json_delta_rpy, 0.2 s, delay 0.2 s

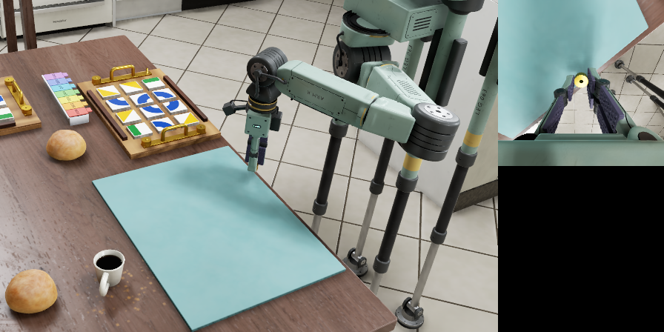R 533 20 58, 0 0 -100, -72 -70 0, 22. Base. Camera 1369 1023 986, -51 -63 -59, -82 57 11

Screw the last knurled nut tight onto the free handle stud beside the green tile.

{"arm": {"position": {"x": -0.3, "y": -38.5, "z": 6.2}, "rotation": {"roll": -0.2, "pitch": 0.1, "yaw": 8.2}, "grip": 0.14}}
